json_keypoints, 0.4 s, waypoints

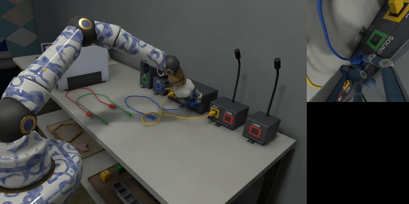R 750 -20 59, 62 0 -78, 78 1 62, 31, tips 0 28 103, 18 11 146, -18 11 147. Base. Camera -18 -616 513, 60 67 -44, 75 -65 4
{"arm": {"points": [675.2, -19.9, 152.7, 729.6, -20.4, 42.8, 769.7, -19.9, 74.5], "thumb": [0.0, 28.5, 102.5], "index": [18.3, 10.6, 146.4], "middle": [-18.3, 10.5, 146.6]}, "base": [0.0, 0.0, 0.000]}

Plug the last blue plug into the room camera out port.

{"arm": {"points": [613.4, 29.0, 172.5, 688.7, 4.9, 78.6, 718.8, -4.2, 119.0], "thumb": [0.0, 28.3, 102.6], "index": [18.2, 10.7, 146.3], "middle": [-18.9, 9.9, 146.6]}, "base": [0.1, 0.0, 0.000]}
